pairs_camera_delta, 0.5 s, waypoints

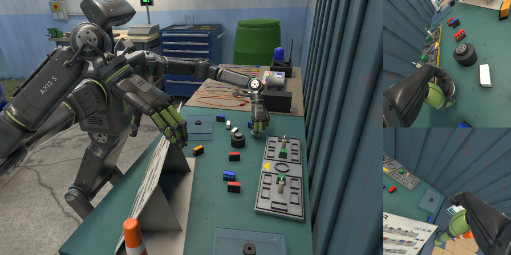R -74 17 573, 5 88 48, 95 11 -29, 96, tips 15 -12 123, 21 106 124, 4 106 125, -13 107 122, -28 104 102. L 304 24 1261, 6 88 47, -2 -47 88, 37, tips 15 -20 124, 24 -72 125, 6 -73 125, -9 -40 60, -21 -39 54. Base. Camera 660, -5 -88 -48

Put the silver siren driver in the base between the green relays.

R: position x=+0 y=+0 z=+0 rotation rx=+0.0 ry=+0.0 rz=-0.1 | L: position x=+0 y=-13 z=-21 rotation rx=+0.1 ry=-1.0 rz=-0.3 grip=-15 thumb thumb_x=+1 thumb_y=-25 thumb_z=-7 index index_x=-2 index_y=+12 index_z=-3 middle middle_x=+0 middle_y=+12 middle_z=-4 ring ring_x=-1 ring_y=-1 ring_z=-3 little little_x=+0 little_y=-1 little_z=-3 | base forward=+0 left=+0 turn_left=+0.0
